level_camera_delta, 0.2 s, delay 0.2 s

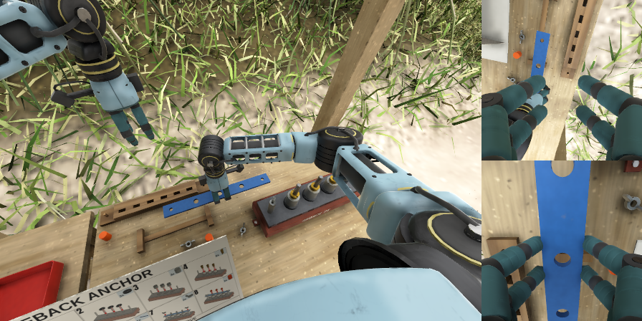R -76 558 310, -1 100 1, 36 1 -93, 35, tips 18 -25 131, 19 27 131, -19 27 131, -19 -25 131. L -241 277 318, 0 100 0, -55 0 83, 32, tips 19 24 131, 19 -24 131, -19 -24 131, -19 24 131. Base. Camera 675, 0 77 64, 100 0 0

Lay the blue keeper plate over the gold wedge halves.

R619451534500500499485t500526490i500462482m500461481r500537481 L501500500500500500501t500501500i500500500m500501500r500500500 B500500500
